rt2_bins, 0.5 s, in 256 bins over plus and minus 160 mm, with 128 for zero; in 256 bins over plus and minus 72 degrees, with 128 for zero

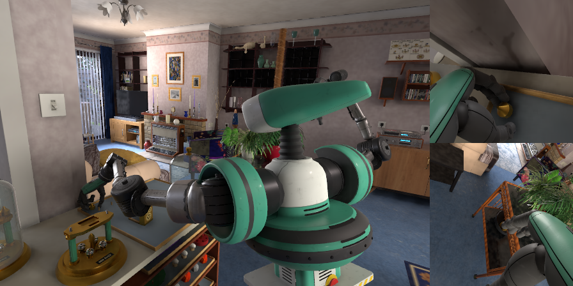R 381 -426 1207, 0 -1 -100, 100 -1 0, 96, tips 15 -12 123, 21 106 124, 4 106 125, -13 107 122, -28 104 102. L 684 477 833, 0 0 -100, -26 -97 0, 30, tips 15 -24 124, 24 -70 125, 7 -70 126, -10 -40 66, -22 -39 60. Base. Camera -357 487 1332, 85 -48 -22, -48 -87 4

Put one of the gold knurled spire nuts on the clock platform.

0 128 128 128 128 128 128 0 128 128 128 128 128 128 128 128 128 128 128 128 128 128 128 128 130 127 128 128 128 175 128 128 128 128 128 128 128 128 128 128 128 128 128 128 128 128 128 128
